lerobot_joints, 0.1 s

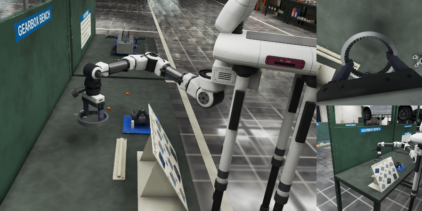R joints 25 103 -88 92 -78 91 3, 745 198 123, 1 -1 -100, 90 -44 1, 96. Torso joints 632. Base. Camera 136 1379 786, 23 -89 -41, -96 -28 7
{"j1.pos": 25.4, "j2.pos": 102.6, "j3.pos": -88.3, "j4.pos": 92.3, "j5.pos": -77.9, "j6.pos": 91.4, "j7.pos": 3.5, "grip.pos": 87, "t1.pos": 632.4, "forward.pos": 0.0, "left.pos": 0.0, "turn_left.pos": 0.0}

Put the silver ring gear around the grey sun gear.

{"j1.pos": 34.9, "j2.pos": 103.0, "j3.pos": -86.1, "j4.pos": 103.0, "j5.pos": -76.5, "j6.pos": 91.1, "j7.pos": 4.4, "grip.pos": 96, "t1.pos": 632.8, "forward.pos": 0.0, "left.pos": 0.1, "turn_left.pos": 0.0}
